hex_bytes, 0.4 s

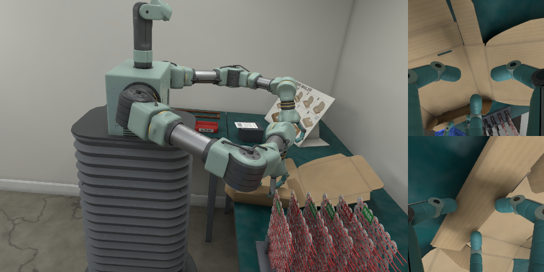R 275 597 913, 3 98 18, 11 -18 98, 58, tips 0 -37 138, 32 18 138, -32 19 138. L 409 527 1167, 18 95 -24, 98 -14 17, 44, tips 0 30 133, 26 -15 132, -26 -15 133. Base. Camera 661, 3 41 91, 100 -7 0

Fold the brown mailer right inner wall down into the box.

8DB7BD7E98038207E698E8008008008008008008008008008017FF804800800800AF080080080080080080080080080090F8707E3
